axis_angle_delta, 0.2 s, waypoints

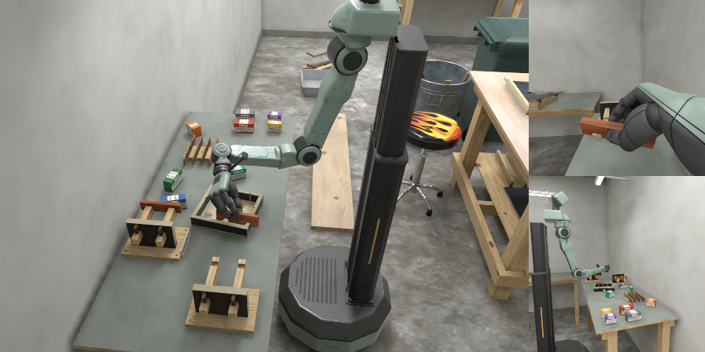R 422 357 179, -54 52 -66, 33 85 40, 12, tips 20 39 149, 31 70 150, 9 71 149, -14 52 67. Base. Camera 185 1459 1237, 10 -78 -62, -99 -12 0

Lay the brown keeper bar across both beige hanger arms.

position: 0.9 11.3 1.0; rotation: 0.00 -0.25 0.97 10.4; gripper: 0.1; thumb: 0.4 2.8 -1.1; index: -0.3 -1.4 -0.5; middle: -0.2 -0.9 -0.4; ring: 0.0 0.0 0.0
base: -0.1 0.0 0.0
